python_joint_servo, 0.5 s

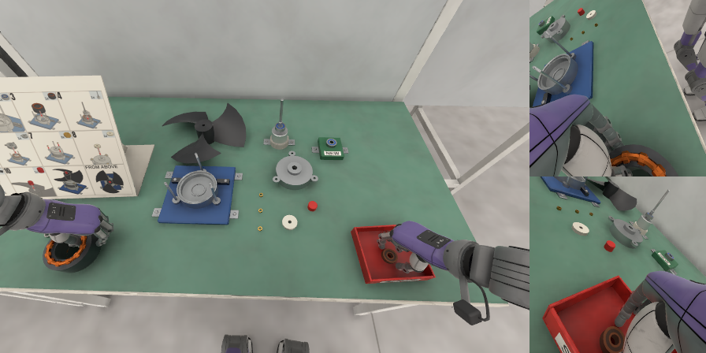R joints 65 90 -101 130 15 -22 51, 279 -268 21, 0 0 -100, 84 54 0, 22, tips 15 21 124, 15 73 125, 6 44 71, -10 40 64. L joints 105 99 -124 113 96 -45 -62, 254 413 35, -9 26 -96, -40 88 27, 15, tips 15 -31 124, 20 -62 125, 4 -62 125, -12 -53 119. Torso joints 504. Base. Head 4 55. Camera 114 5 537, 57 4 -82, 8 -100 0
right.servo_j([1.128, 1.562, -1.760, 2.277, 0.262, -0.392, 0.886])
right.gripper.move(0.022)
right.move_thumb(0.015, 0.021, 0.124)
right.move_index(0.015, 0.073, 0.125)
right.move_middle(0.006, 0.044, 0.071)
right.move_ring(-0.010, 0.040, 0.064)
left.servo_j([1.825, 1.736, -2.166, 1.964, 1.683, -0.777, -1.091])
left.gripper.move(0.015)
left.move_thumb(0.015, -0.031, 0.124)
left.move_index(0.020, -0.062, 0.125)
left.move_middle(0.004, -0.062, 0.125)
left.move_ring(-0.012, -0.053, 0.119)
torso.move(0.504)
base.move(0.000, 0.000, 0.000)
head.move(0.075, 0.962)

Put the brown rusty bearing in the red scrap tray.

right.servo_j([1.153, 1.619, -1.710, 2.340, 0.436, -0.420, 0.744])
right.gripper.move(0.025)
right.move_thumb(0.015, 0.019, 0.124)
right.move_index(0.015, 0.075, 0.125)
right.move_middle(0.006, 0.043, 0.075)
right.move_ring(-0.010, 0.040, 0.065)
left.servo_j([1.824, 1.732, -2.164, 1.965, 1.671, -0.782, -1.078])
left.gripper.move(0.001)
left.move_thumb(0.016, -0.069, 0.105)
left.move_index(0.020, -0.038, 0.115)
left.move_middle(0.005, -0.053, 0.122)
left.move_ring(-0.012, -0.050, 0.118)
